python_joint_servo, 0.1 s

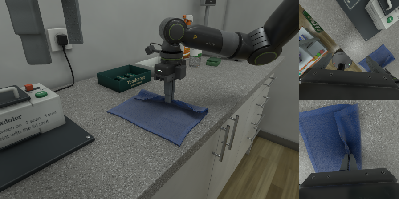R joints 5 36 102 -143 104 -131, 416 -414 37, 0 0 -100, -66 -76 0, 4. L joints 76 -21 40 4 -111 36, 608 -120 261, 0 0 -100, 0 -100 0, 110. Torso joints 884. Camera 507 129 299, -4 -90 -44, -100 5 0
right.servo_j([0.079, 0.629, 1.776, -2.494, 1.808, -2.284])
right.gripper.move(0.004)
left.servo_j([1.325, -0.375, 0.705, 0.066, -1.930, 0.631])
left.gripper.move(0.110)
torso.move(0.884)

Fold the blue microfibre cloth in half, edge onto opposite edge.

right.servo_j([0.096, 0.604, 1.767, -2.519, 1.819, -2.288])
right.gripper.move(0.000)
